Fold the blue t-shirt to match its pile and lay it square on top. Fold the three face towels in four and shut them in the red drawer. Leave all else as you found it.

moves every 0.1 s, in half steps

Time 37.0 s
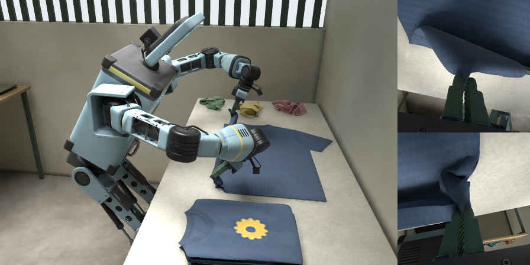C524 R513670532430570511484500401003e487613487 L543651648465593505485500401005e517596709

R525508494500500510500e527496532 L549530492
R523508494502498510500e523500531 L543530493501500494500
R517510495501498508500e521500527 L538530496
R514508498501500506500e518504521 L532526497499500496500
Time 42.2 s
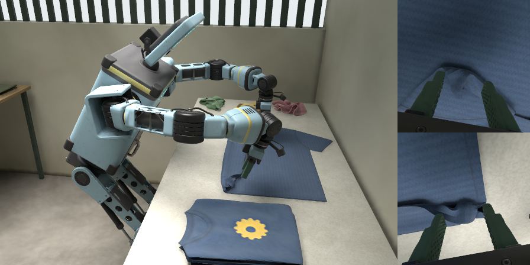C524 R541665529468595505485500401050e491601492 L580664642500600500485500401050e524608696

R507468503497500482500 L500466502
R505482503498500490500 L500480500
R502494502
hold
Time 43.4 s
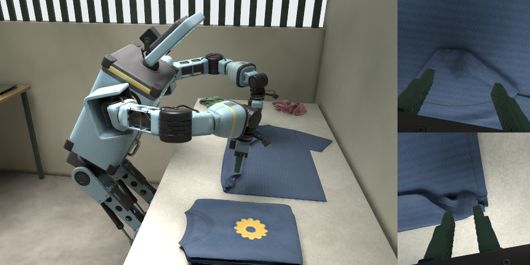C524 R533663531488599502485500401026e481596483 L571663641505600500474501404076e521601702

R475510506497500484500 L469514495499514496500
R475512506497500484500 L469516495501514496500
R474516504497500484500 L469518497501516494500
R476520504497500482500 L471522497499518494500
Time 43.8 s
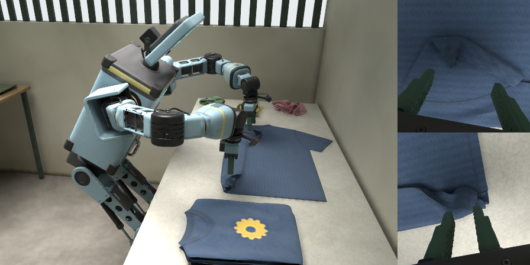C524 R528665532499600500485500401026e475597478 L565666640509600500464503407076e519602706

R478522503497500480500 L473524498499518494500
R480526503497500480500 L476528500499516494500e492494513
R482532503497500484500 L480532501501514494500
R484544503499500492500e495514493 L482540501
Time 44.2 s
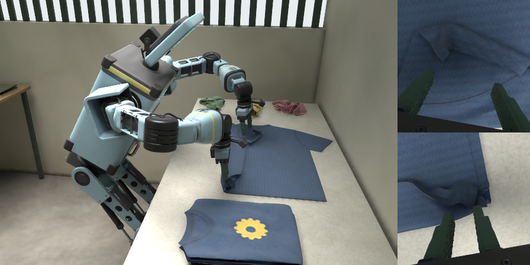C524 R524671533513599498485500401026e471599474 L560672641514599498453505412076e517602709

R488554502e502518498 L486548500500504500500e500512502
R494546501e504518501 L496538499e502518500
R504528499e507512503 L507520495
R526512496e511504506 L526508486
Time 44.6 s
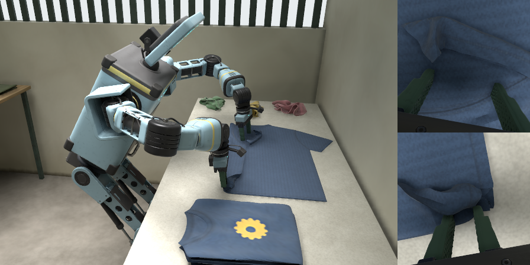C524 R523681533514599498485500401026e472602475 L559680640514599498452505412076e518605709

R543506491e518502513 L545504477
R555502487 L556500471
R555500489 L558502470
R545500491 L547504476499500496500
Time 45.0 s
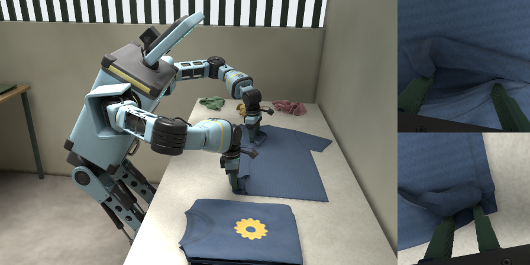C524 R533681531513599498485500401026e476603478 L569680634513599498452504412076e522606700

R537498490 L535498480499500492500e512516474
R533500491500500498500 L531500481501500492500e504550489
R537500490e514500512 L526500486e501574492
R544500487e517496516 L515502495499498496500e498558498
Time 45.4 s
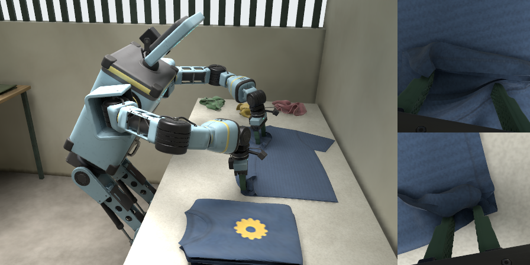C524 R542681528514599498485500401026e479604480 L576680630517599497452506413076e524615696

R537500490 Le496524503
R517502495
hold
R500500500
hold
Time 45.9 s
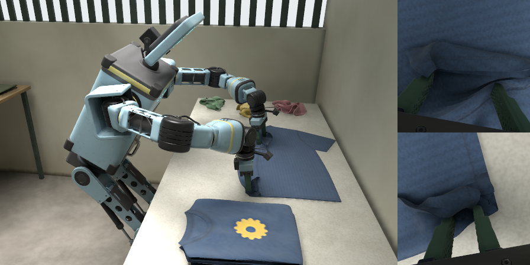C524 R546681528514599498485500401026e481603482 L577680630518598496452506412076e523618696

R498500500 L500502502502500500500
R492502501 L493504505503500504500
R484504503 L485506510503500506500e499488506
R479504505 L480506513503500506500e498486511
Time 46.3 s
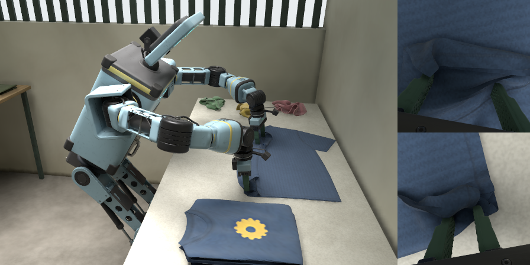C524 R544681528514599498485500401026e480603481 L575680631516599497452505412076e523617697

R477504506500500502500 L478506516503500506500e498486511
R473502506 L476506516503500506500e496482513
R467502509501500504500 L475506518e495476517
R463500510501500504500 L471504521503500504500e493474519
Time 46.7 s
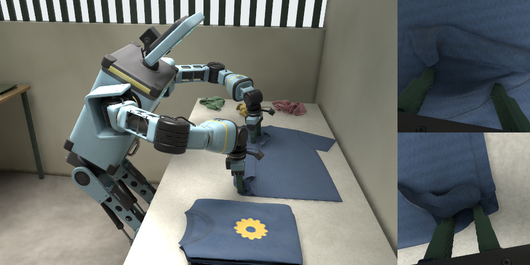C524 R538682529513599498485500401026e478603479 L571680634513599498452505412076e522613700

R459500511501500504500 L467504523503500506500e491472522
R456500513501500504500 L465506524501502506500e490474524
R454502514501500506500 L461504524501502506500e489472522
R451500512501500506500 L457504523503500506500
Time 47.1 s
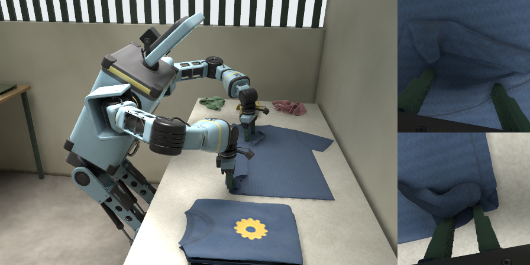C524 R527681532509600499485500401026e475603477 L562680639509600498452503412077e520607705

R449502510501500506500 L454504517503500506500
R449502508501500506500 L453504512503500506500
R451502508501500506500 L453502510503500506500
R453500508501500506500 L453502508501500506500e492478511
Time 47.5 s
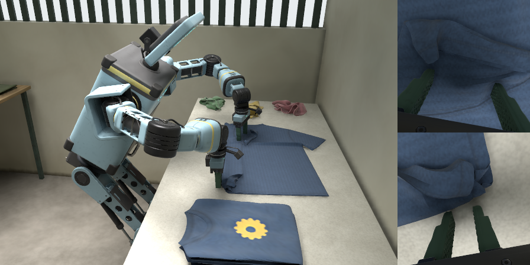C524 R518682534506600499485500401026e471603474 L554680641506600499452502412076e517605709

R457500507501500506500 L455502507501502506500
R461500506501500504500 L459502507
R464502506501500504500 L464502506501500504500
R470500505501500504500 L468502505501500506500
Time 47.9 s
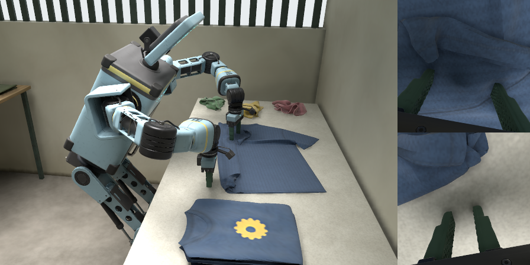C524 R508682535502600500485500401026e469603472 L544681643502600500452501412076e516602712

R475500506501500504500 L470502505
R476500504 L474500504
R480500503500500502500 L478500503502500502500
R488500502 L486502502
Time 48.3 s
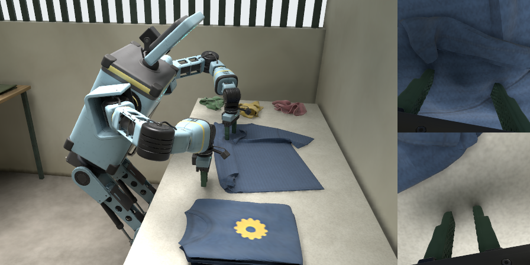C524 R504682536501600500485500401026e467604472 L539681644501600501452501413076e515602714

L496502501500500502500
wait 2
R500500500
hold
R502492500
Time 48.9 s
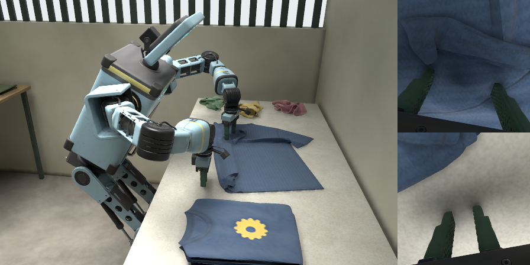C524 R503682536500600500485500401026e467604471 L539681644500600500452500412076e514602714

R504478501500496500500
R509466503500494500500e502476502
R514462502500492500500
R525466502500490502500
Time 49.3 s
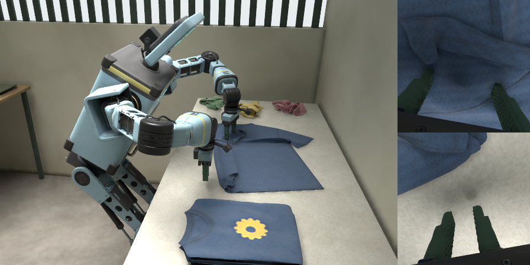C524 R505675536501600500489500401026e467600472 L539681644500600500452500412076e514602714

R537476502500490502500
R547484503500492500500
R551488504500492500500
R549492502500492500500
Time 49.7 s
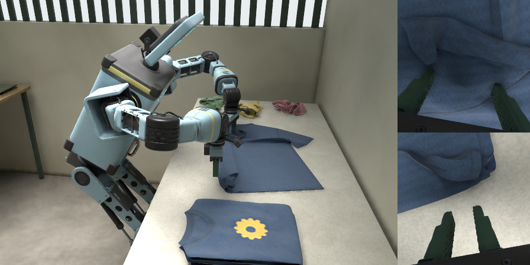C524 R516671537500600500496500400026e471598475 L539681644500600501452500412076e514602714

R545496501500494500500
R531500501
hold
R502500500
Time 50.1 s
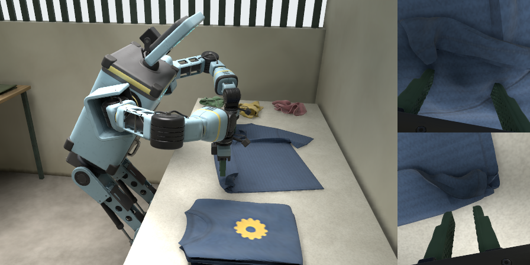C524 R521671537499600500498500400026e475598477 L539681644500600501452500413076e514602714

hold
hold
R500506498
R499516496
R499522494e502506500
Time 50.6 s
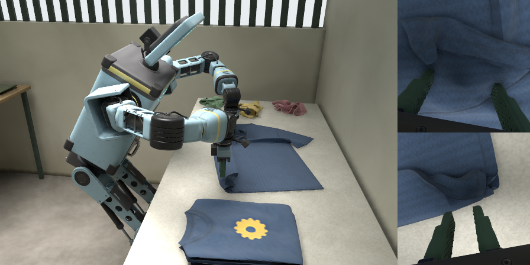C524 R521672537500600500498500400026e475599477 L539681644500600500452500412076e514602714

R501524494e502502500
R503524493
R503524493
R507518493
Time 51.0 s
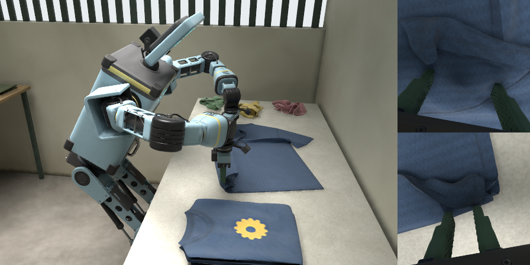C524 R521677535500600500498500400026e475601477 L539681644500600500452500412076e514602714

R509512494
R520506497
R532502495
R541502493
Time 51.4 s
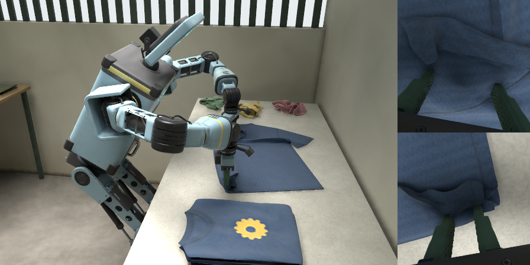C524 R526679534500600500498500400026e477602478 L539681644500600501452500412076e514602714

R545502493
R547502492
R549500492
R548500494
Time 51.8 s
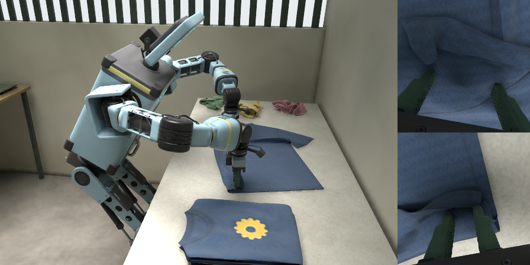C524 R534680533499600500498500400026e481603482 L539681644500600501452500412076e514602714

R546500495
R538500496
R528500498
R518496499
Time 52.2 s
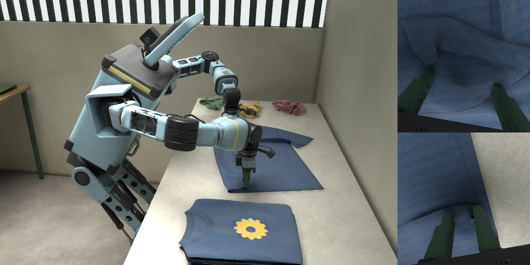C524 R544680532499600500498500400026e485604486 L539681644500600501452500413076e514602714

R511488502e505486507
R509482503e503482506
R507478503e500488502
R503478504
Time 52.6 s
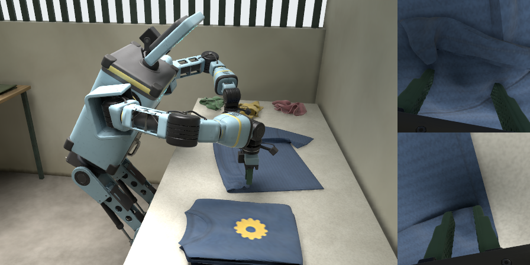C524 R546676532500600500498500400026e486602487 L539681644500600500452500413076e514602714

R503476504
R503482504
R500494502
hold
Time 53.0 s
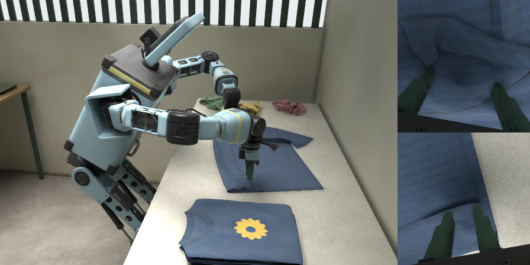C524 R546673533500600500498500400026e486600487 L539681644500600500452500412076e514602714

hold
R495504505500498500518
R489510510500496500500
R486518514500494500500
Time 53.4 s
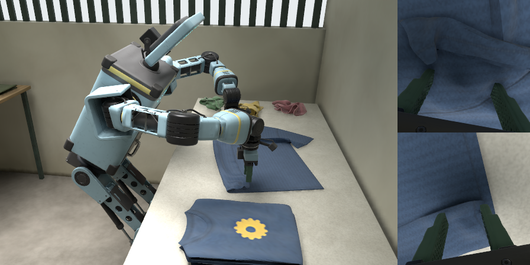C524 R545674534500600500500500400044e486601487 L539681644500600500452500413076e514602714

R484524517500494500500
R488528514500494500500
R493528507500494500500
R497526505
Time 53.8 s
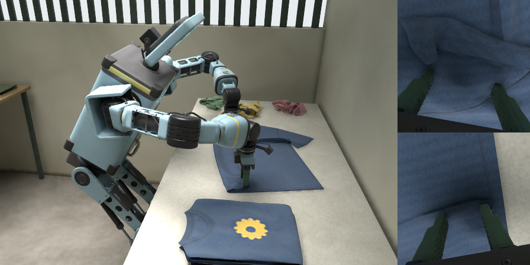C524 R543680537500600500505500400044e486603487 L539681644500600500452500412076e514602714

R498522502500498500500
hold
hold
hold
R500504500 L500504500
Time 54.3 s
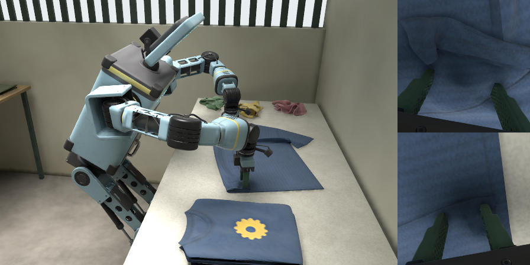C524 R542682537500600500505500400044e487604488 L539681644500600500452500413076e514602714

R500506500
L500504500
hold
hold
R492504499500502500500
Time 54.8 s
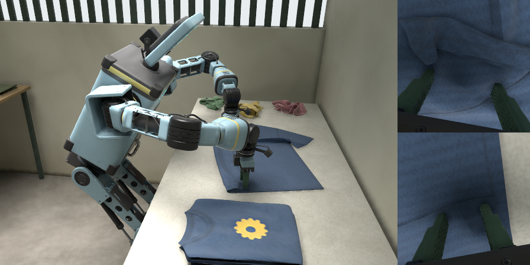C524 R542682537500600500505500400044e487605488 L539681644500600500452500412076e514602714

R484504501500504500500
R480504499500506500500
R475504498500506500500
R469504499500508500500
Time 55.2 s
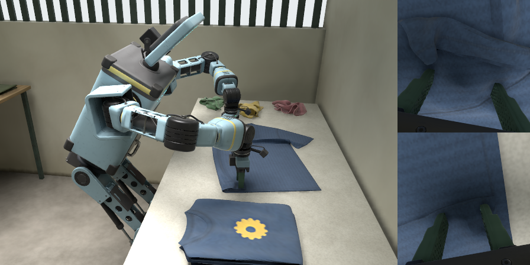C524 R538682537501600500501500400044e485604485 L539681644500600500452500413076e514602714

R464504500500510502500
R462504500500512502500e483494484
R460504500500512500500e481492483
R460504500500510500500e484494486
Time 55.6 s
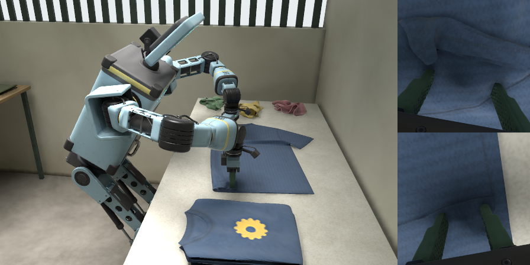C524 R531682537501600500493500400044e481603482 L539681644500600500452500413076e514602714

R462504502500510502500
R468504503500508502500
R472504502500508502500
R476504502500506500500
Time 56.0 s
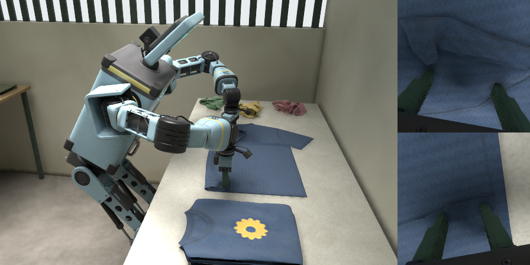C524 R523682538500600500486500401044e478603480 L539681644500600500452500413076e514602714

R480504501500504500500
R488504500
R496504499500502502500
hold
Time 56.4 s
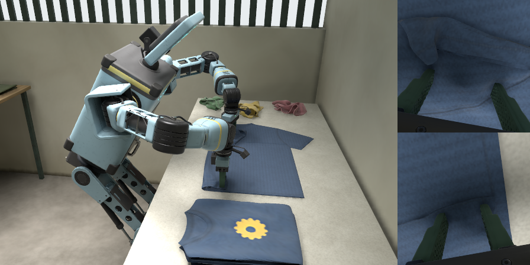C524 R522682538500600500485500401044e477603479 L539681644500600500452500413076e514602714

R498504500
hold
R494504501 L496504501
R486504500 L488504502
R478504502 L480504503
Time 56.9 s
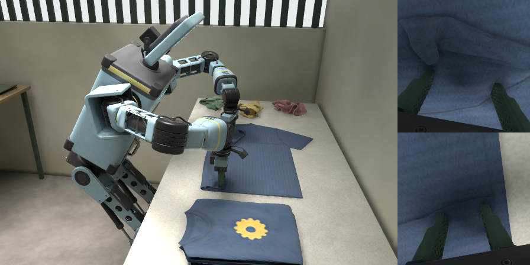C524 R520682538500600500484500401044e477603478 L537681644500600500452500413076e514602714

R474504504 L474504504
R468504505 L472504504e494504511
R464504504 L468504505e492510513
R458504505 L462504506e492504513
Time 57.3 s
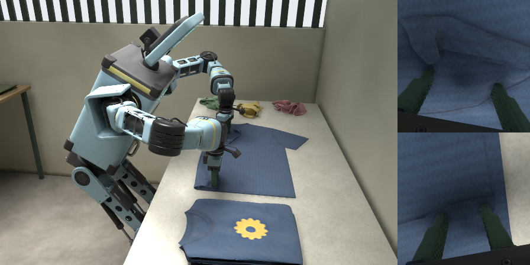C524 R513682539500600500485500401044e474603476 L531681645500600500452500413076e513603717

R455504507e486496490 L457504507500502500500e491500509
R451504508500502502500 L453502508e490500512
R449506508 L453504508e490500514
R449506508 L455504507e491506509
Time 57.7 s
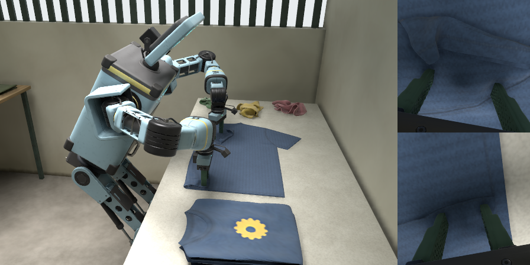C524 R503682541500600500484500401044e472602475 L522681647500600500451500413076e510602719

R448504506 L455502507e492500511
R452506506 L457502507e496486503
R457504507500502500500 L458502505e498484500
R461504506 L464502504
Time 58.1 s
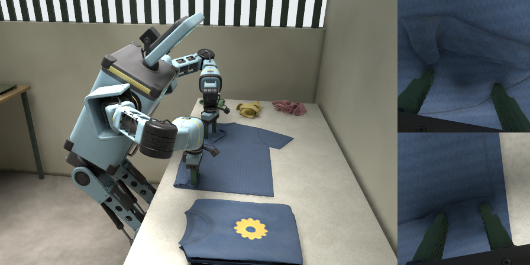C524 R494682542501600500483500401044e469603473 L513681648500600500451500413076e509601721

R466506505 L470502505500502500500
R470506503 L474502504
R474506502 L476502504
R480506501 L484502503
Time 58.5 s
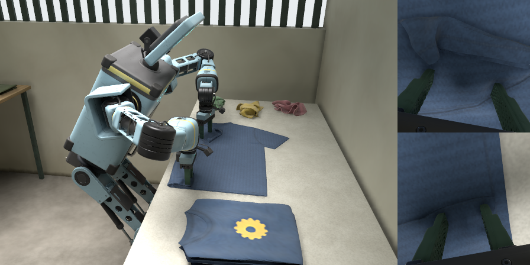C524 R489682543501600500483500401044e468604472 L508681649500600500450500413076e508600722

L492502501
hold
hold
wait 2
R500484500 L502484500500500500468
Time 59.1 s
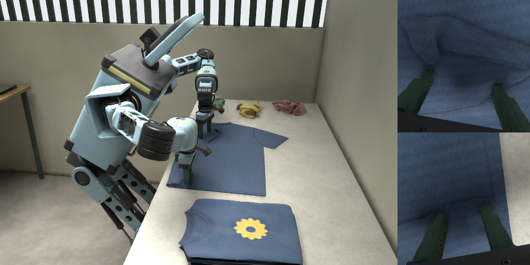C524 R487682543500600500483500401044e467604472 L507681649500600500450500413076e508600722

R504462499 L506464499
R508452499 L508452499
R508454499 L510450498
R514464498500500502500 L512452498502498502500
